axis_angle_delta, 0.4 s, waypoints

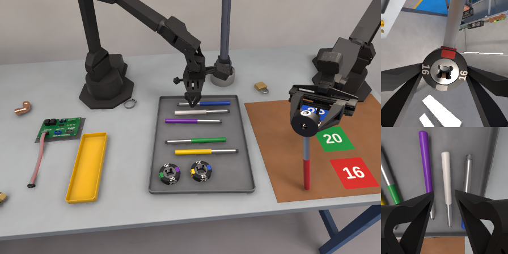R 210 -126 72, 1 0 -100, -100 0 -1, 33. L 456 131 223, 77 -64 -2, 62 75 23, 59. Camera 839 -132 647, -67 -1 -75, 2 100 -2

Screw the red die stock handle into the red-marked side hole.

right position: 0.0 0.0 0.0; rotation: -0.02 -0.05 -1.00 0.1; gripper: 3.3
left position: -2.7 -3.0 -2.4; rotation: 0.77 -0.63 0.04 12.0; gripper: 4.9
